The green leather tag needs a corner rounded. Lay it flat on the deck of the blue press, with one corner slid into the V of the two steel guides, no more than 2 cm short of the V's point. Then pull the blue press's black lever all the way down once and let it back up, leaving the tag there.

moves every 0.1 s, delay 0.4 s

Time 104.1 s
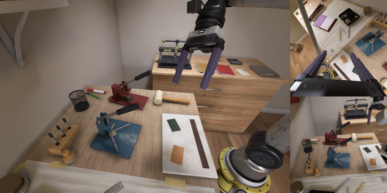C539 R530547319468577444445533576080e600506302

hold
R502509503505495499500
R504524507514488498497
R506533510519484497500
R507535512521483497500
R506536513522482497500
R506536513522482497496
R506536513522482497500
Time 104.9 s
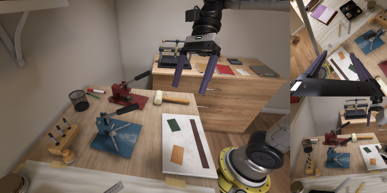C539 R531553321476584452436524573077e600506302

R505535513522482497500
R505534513522482497500
R505534514522482497496
R504533514522482497500
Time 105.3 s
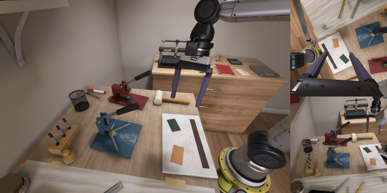C539 R534569326490597477419505558073e601506302

R504533514522482497500
R504532513522482497500
R503532513522482497496
R503531514522482497500
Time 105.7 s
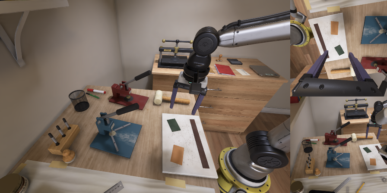C539 R536585332497600509406494533069e604507301

R502531513522482497500
R501527511519484497500
R501522509515487498500
R501514506510491499500
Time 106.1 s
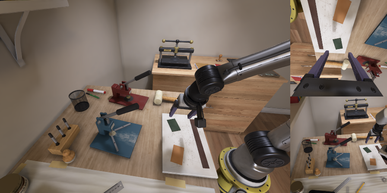C539 R537600338495591541400493503065e604508301

R500506502505496500500
R500502501502499500500
hold
hold
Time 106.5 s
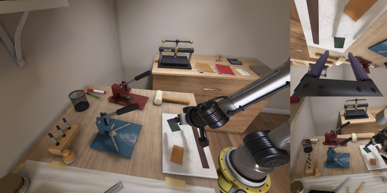C539 R538611343487578561402499480065e598510302

R500501501500500500495
R498510506
R497520512500500500491
R497525515
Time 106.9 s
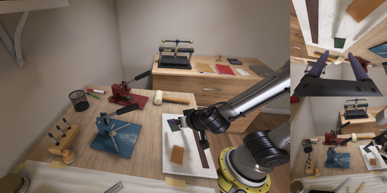C539 R538612343485576563403500478065e597511302

R496524514500501500500
R498519509
R499512504
R500506501
